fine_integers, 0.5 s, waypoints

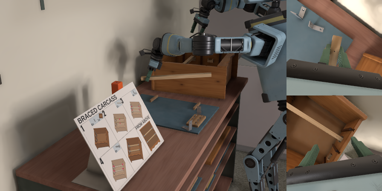R 583 -15 302, 31 15 -94, 86 -47 21, 90. L 554 522 143, 32 18 -93, 55 -84 3, 21. Base. Camera -621 1917 750, 61 -70 -36, -76 -65 -2
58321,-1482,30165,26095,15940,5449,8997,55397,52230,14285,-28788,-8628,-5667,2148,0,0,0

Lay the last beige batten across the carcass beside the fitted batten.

58319,-1489,30159,26094,15941,5449,8997,54052,46596,23783,-23919,-16700,-4049,0,0,7,1
